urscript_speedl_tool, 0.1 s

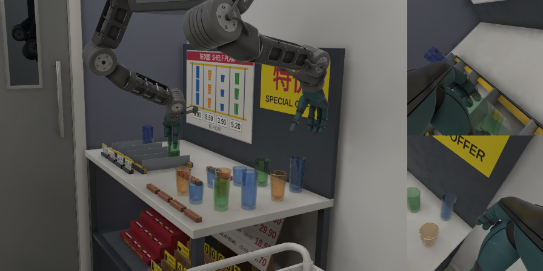R 297 249 1318, -24 97 3, 65 14 74, 96, tips 15 -12 123, 21 106 124, 4 106 125, -13 107 122. L -120 425 1856, -2 100 0, 24 1 -97, 47, tips 16 -14 124, 24 -76 125, 6 -76 125, -11 -43 55. Base. Camera 519, 0 20 98, 100 -1 0

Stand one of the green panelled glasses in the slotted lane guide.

speedl(in_tool([0.000, 0.000, 0.000, 0.00, 0.00, 0.00]), a=5) # right
rq_move(0) # right
set_thumb([0.000, 0.000, 0.000]) # right
set_index([0.000, 0.000, 0.000]) # right
set_middle([0.000, 0.000, 0.000]) # right
set_ring([0.000, 0.000, 0.000]) # right
speedl(in_tool([0.001, 0.003, 0.018, -0.01, 0.03, -0.03]), a=5) # left
rq_move(170) # left
set_thumb([-0.004, 0.067, 0.015]) # left
set_index([0.005, -0.031, 0.006]) # left
set_middle([0.000, -0.035, 0.012]) # left
set_ring([0.000, 0.000, 0.000]) # left
set_base([0.000, 0.000, 0.00])
